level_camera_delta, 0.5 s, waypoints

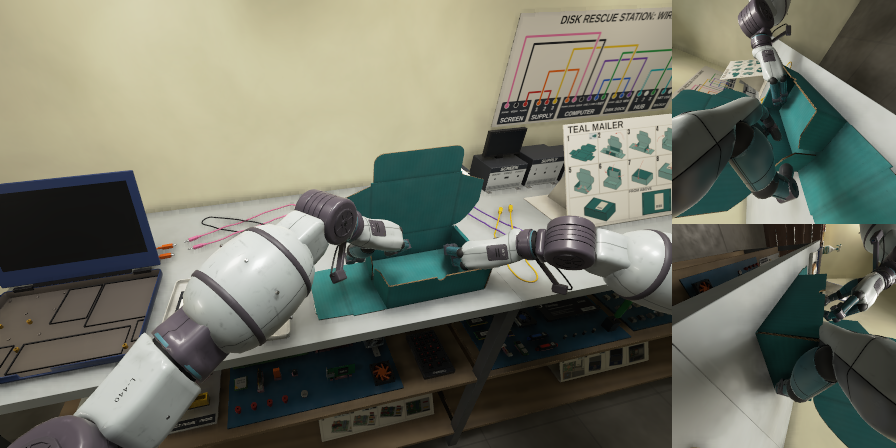R 308 560 641, -12 58 81, -98 4 -17, 3, tips 19 42 154, 30 66 154, 6 66 155. L 80 512 581, -6 86 50, -97 6 -22, 29, tips 24 -23 134, 25 -91 136, 8 -54 93. Base. Camera 586, -1 58 81, 100 2 0

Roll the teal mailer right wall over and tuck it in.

R503520504507500501497t506537485i499482491m501488494 L432486476460505480498t500499499i500500500m500500500 B500500500
